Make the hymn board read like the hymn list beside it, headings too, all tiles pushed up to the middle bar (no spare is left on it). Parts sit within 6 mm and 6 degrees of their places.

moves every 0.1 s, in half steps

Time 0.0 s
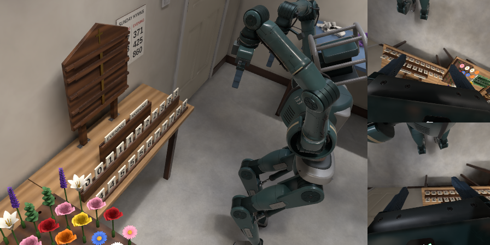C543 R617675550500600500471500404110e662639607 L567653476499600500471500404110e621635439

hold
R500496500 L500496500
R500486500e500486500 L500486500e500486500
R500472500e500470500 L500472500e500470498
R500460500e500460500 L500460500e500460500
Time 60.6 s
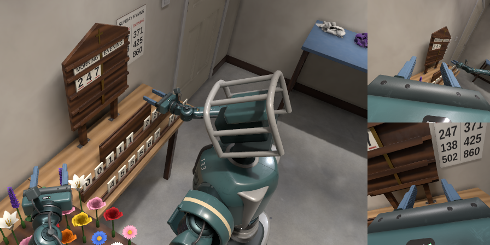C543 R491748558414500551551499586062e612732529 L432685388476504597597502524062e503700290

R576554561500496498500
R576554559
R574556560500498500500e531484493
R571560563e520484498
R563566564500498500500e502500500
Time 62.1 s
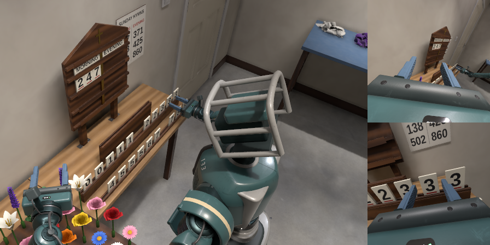C543 R520778587412501547547499588062e618733526 L432685388476504597597502524062e503700290

R467510517
R480504510
R491500504
hold
hold
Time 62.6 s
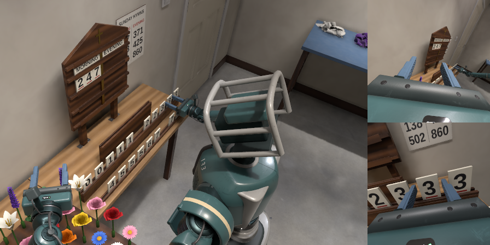C543 R515780590412500547547500588062e613737526 L432685388476504597597502524062e503700290

R500500500500500500481
hold
hold
hold
hold
hold
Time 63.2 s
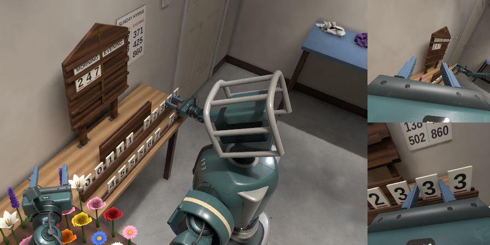C543 R515780590412500547547500588049e613737526 L432685388476504597597502524062e503700290

R500496500500500500494
R502476500
R502454500
R500428500
R496408499500498500500
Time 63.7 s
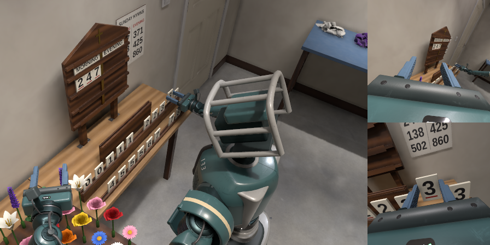C543 R515768590412501547547500588049e617731528 L432685388476504597597502524062e503700290

R483398496500498498500
R467404491
R455418491499500496500
R451434490499500496500
R447440489497498497500e478494511
